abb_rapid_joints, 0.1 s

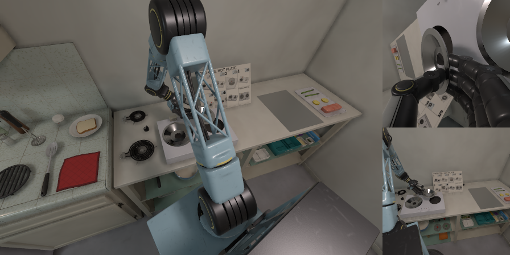R joints 10 37 5 108 -46 70 -31, 582 -229 165, -40 -60 -70, 40 57 -72, 0, tips 0 -11 175, 30 7 177, 0 9 178, -30 6 177. Torso joints 554. Camera 5 161 842, 54 -36 -76, -55 -83 0
MoveAbsJ [9.6,36.8,4.9,108.0,-45.5,69.7,-30.6], vmax, fine, tool0;
g_MoveTo 0.0;
Set_thumb [0.0,-11.4,175.2];
Set_index [30.3,7.3,177.2];
Set_middle [0.0,9.3,177.5];
Set_ring [-30.3,6.2,177.2];
Set_torso [554.1];

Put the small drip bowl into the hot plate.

MoveAbsJ [13.1,36.5,3.0,108.2,-42.7,70.2,-30.6], vmax, fine, tool0;
Set_thumb [0.0,9.5,164.1];
Set_index [30.3,-3.6,172.2];
Set_middle [0.0,-3.4,172.3];
Set_ring [-30.3,-5.2,172.0];
